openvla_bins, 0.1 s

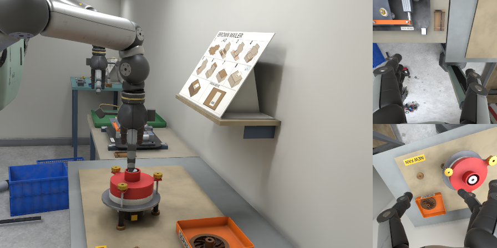R -146 87 967, -7 97 24, -14 -25 96, 96, tips 0 -57 145, 23 102 129, 0 56 147, -23 102 129. L -395 -160 1636, -8 97 23, 24 24 -94, 126, tips 0 76 145, 23 -74 147, 0 -74 147, -23 -74 147. Base. Camera 572, 8 -97 -23

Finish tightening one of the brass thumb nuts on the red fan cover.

129 128 126 128 128 128 237 128 125 128 128 129 128 128 131 128 128 128 128 128 128 128 128 128 128 255 128 128 128 128 128 128 128 128 128 128 128 128 128 128 128
